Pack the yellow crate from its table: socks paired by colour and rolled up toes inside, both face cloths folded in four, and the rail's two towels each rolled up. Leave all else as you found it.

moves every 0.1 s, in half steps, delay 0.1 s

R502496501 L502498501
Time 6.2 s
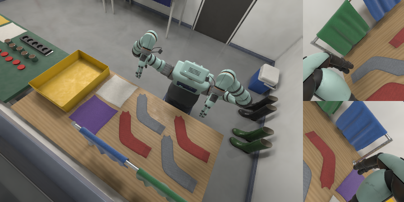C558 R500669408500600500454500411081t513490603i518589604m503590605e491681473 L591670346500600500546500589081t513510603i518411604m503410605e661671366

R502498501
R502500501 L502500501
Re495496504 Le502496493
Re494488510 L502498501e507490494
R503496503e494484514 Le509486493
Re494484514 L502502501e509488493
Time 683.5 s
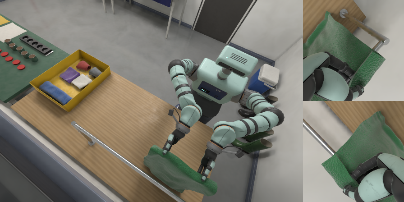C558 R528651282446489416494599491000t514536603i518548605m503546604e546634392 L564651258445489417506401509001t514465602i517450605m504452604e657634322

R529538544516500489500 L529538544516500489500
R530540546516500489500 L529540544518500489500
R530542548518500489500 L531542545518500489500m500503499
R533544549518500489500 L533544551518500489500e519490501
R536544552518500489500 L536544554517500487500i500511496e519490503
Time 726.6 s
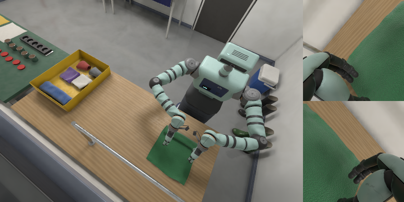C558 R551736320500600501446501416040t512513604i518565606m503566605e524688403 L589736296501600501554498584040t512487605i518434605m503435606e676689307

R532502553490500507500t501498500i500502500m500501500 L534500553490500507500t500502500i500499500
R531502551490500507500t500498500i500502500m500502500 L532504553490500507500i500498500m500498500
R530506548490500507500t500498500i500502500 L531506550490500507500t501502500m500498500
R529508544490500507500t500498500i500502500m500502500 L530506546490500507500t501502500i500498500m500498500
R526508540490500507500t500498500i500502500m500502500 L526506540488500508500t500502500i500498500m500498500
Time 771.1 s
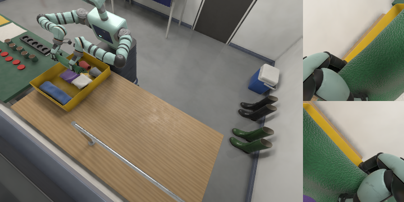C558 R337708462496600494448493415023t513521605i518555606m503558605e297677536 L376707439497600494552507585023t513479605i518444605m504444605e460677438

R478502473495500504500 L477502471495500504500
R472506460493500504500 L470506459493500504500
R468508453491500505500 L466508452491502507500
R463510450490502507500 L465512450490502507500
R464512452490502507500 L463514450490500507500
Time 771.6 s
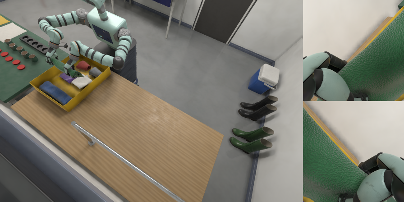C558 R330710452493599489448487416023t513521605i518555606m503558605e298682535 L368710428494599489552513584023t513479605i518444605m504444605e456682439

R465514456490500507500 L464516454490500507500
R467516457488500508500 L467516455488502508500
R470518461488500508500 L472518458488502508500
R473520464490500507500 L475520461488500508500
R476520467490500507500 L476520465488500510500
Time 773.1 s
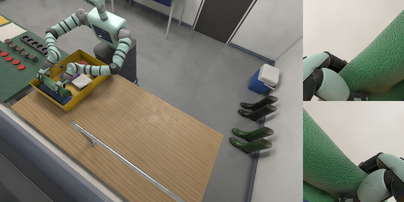C558 R312732426476589462452455425023t513521605i518555606m503558605e304703530 L350732402476589462548545575023t513479605i518444605m504444605e447703443

R511520516497500503500e500512506 L511518516497500503500
R512516520 L514516519
R514514521498500501500 L514516521498500501500e509510502
R514514521 L514514521e508508500
R512512521 L514512521
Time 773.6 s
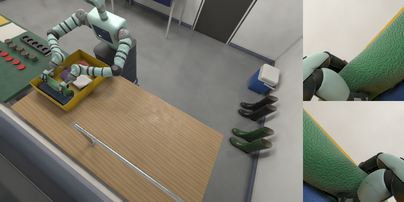C558 R315738431475588460453453426023t513521605i518555606m503558605e303707533 L353738407475588460547547575023t513479605i518444605m504444605e451707443

R512510521 L514510521
R514506519 L512508520
R511506518 L511506516
R508504514 L508502512
L507500509
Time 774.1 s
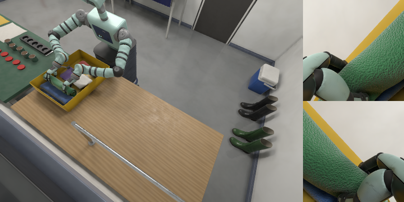C558 R318741435475588460453453426023t513521605i518555606m503558605e303710536 L356740411475588460547547575023t513479605i518444605m504444605e453710444

L503498503
R502496501
hold
hold
R504500507502500499500 L504500507502500499500
R508504512504500499500 L508504512503500497500
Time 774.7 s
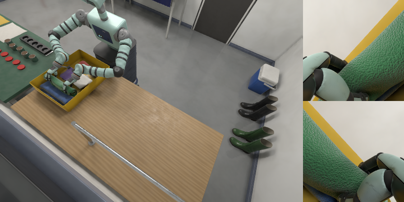C558 R318741436475588460453453425023t513521605i518555606m503558605e303710536 L356741411475588460547547575023t513479605i518444605m504444605e454710444

R511506516505500496500 L513506515505500496500
R513508517505500496500 L514508519505500496500
R514510519507500496500 L512508520507500496500
R514510519509500495500e500498500 L512510520507500496500
R514510519509500493500e500496500 L514510519509500493500
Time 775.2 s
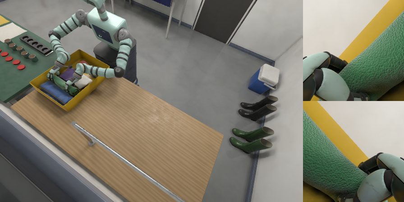C558 R321744440478591466451459423023t513521605i518555606m503558605e302711537 L359744416478591465549541577023t513479605i518444605m504444605e455712444

R514510519510500493500 L514512519510500493500
R511510518512500492500 L512510520512500492500
R511510516512500492500 L511510518512500492500e499494496
R508508512512500492500 L508508512512500492500
R504506507512500492500 L506506507512500492500
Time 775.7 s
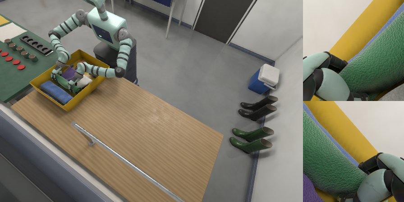C558 R324748445484596475449471419023t513521605i518555606m503558605e302711538 L362748421484596475551530581023t513479605i518444605m504444605e456711444

R501504502512500492500 L502504501512500490500m500500501
R499504498514500492500 L499504496514500490500
R496504493514500490500 L495504491514500492500
R493502490514500490500 L493502490514500492500
R490500486512500492500 L490502488514500492500
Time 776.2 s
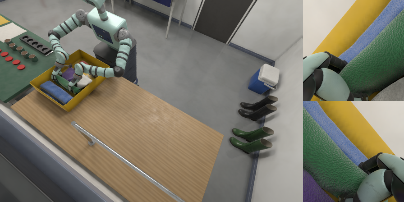C558 R324750444492599488447486416023t513521605i518554606m503558605e303709534 L362750420492599488553515584023t513479605i518444605m504443606e452709443

R490500486512500492500 L490500486512500492500
R492498488509500493500 L492498488509500493500
R495496489505500496500 L493496490505500496500
R496496495
hold
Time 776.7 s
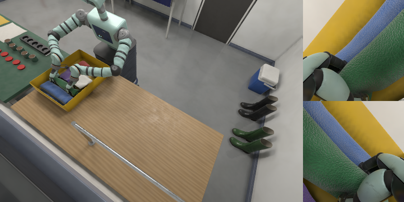C558 R322751441498600497446496416023t513521605i518554606m503558605e305707531 L359751417498600497554504584023t513479605i518444605m504443606e448707443

R501496502500500500500 L502496501500500500500
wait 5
Rt499501500i500501500 L501498502t500499500i500499500m500500499
Rt499499500i500503500m500501500 Lt500500499i500498500m500499500
Ri500504499 Lt500501500i500497500m500498500
Rt500499499i500503499
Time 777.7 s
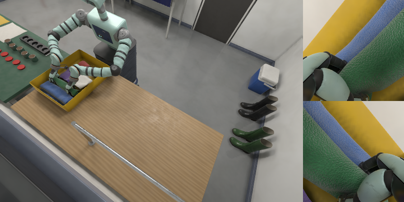C558 R321751440498600497446496416026t513520605i518557606m503559605e305707531 L359751416498600497554504584026t512480605i518442605m504442606e448707443

Rt500500499i500502499
Rt500498499i500504500m500502500 Lt500502500i500497500m500497499
Ri500503500 L500496500i500498500m500497499
Rt500498500
Lt501501499m500499500
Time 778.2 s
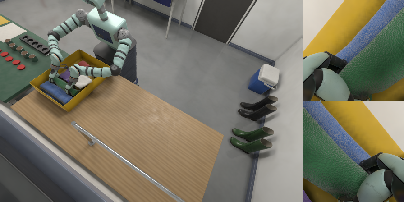C558 R321751440498600497446496416031t513517604i518562605m503561605e305707531 L359751416498600497554504584032t512483605i518439606m504438605e448707443

Rt500497500i500502500m500503500 Lt501503499i500497500m500498500
R500496500 Lt501504499
Lt500502500
hold
Rt500497500i500503500m500503500 Lt500502501i500497500m500497501
L502496499m500497500
hold
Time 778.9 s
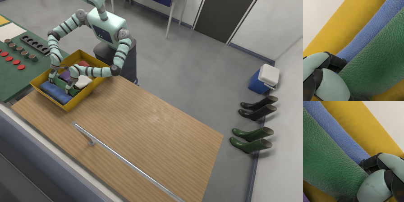C558 R321751440498600497446496416039t513513604i518565605m503566605e305707531 L359751416498600497554504584040t513487604i518435606m503435606e448707443

hold
R501496502t500497500i500503500m500503500 L501496502t500503500i500497500m500497500
R500496500i500503500
Rt500495500i500505500m500504500 L500494500t500505500i500495500m500495500
R500496500i500504500m500504500
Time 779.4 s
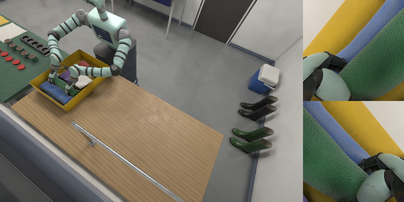C558 R321751440498600497446496416048t512509604i518569605m503569605e305707531 L359751416498600497553504584049t513491605i518430606m503430605e448707443

Rt500496500i500504500m500504500 Lt500504500i500496500m500495500
R501494502t500496500i500504500m500504500 L500496500t500504500i500496500m500496500
R500494500t500496500i500504500m500504500 L500494500t500505500i499495500m500495500
R500494500t500495500i500505500m500505500 L500494500m500496500
R500494500 L500492500t500505500i500495500m500495500
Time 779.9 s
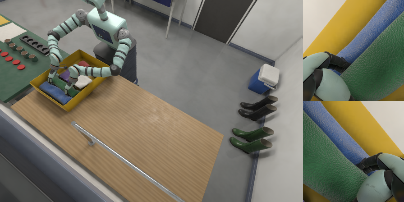C558 R321750439498600497446496416060t512503604i518576605m503576605e305706530 L359750415498600497553504584062t513497605i518424606m503424605e447706443

R500492500t500496500i500504500m500504500 L500490500
R500490500t500496500i500503500m500504500 L500490500t500505500i500495500m500495500
R500488500t500495500i500504500m500504500 L500490500
R500486500i500504500m500504500 L500488500t500505500i500496500m500495500
R500486500t501496500i500504500m500504500 L500486500m500497500
